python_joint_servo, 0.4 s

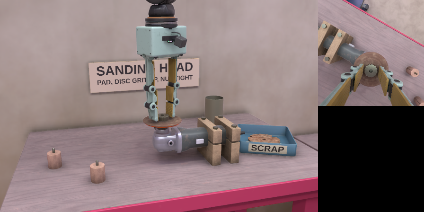R joints 38 40 98 0 42 31, 660 -490 168, 0 0 -100, 93 36 0, 48. Torso joints 151. Camera 891 392 437, -23 -93 -27, -97 25 -1
arm.servo_j([0.662, 0.699, 1.715, 0.003, 0.729, 0.536])
arm.gripper.move(0.048)
torso.move(0.151)

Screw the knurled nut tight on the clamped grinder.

arm.servo_j([0.662, 0.696, 1.722, 0.000, 0.720, -0.128])
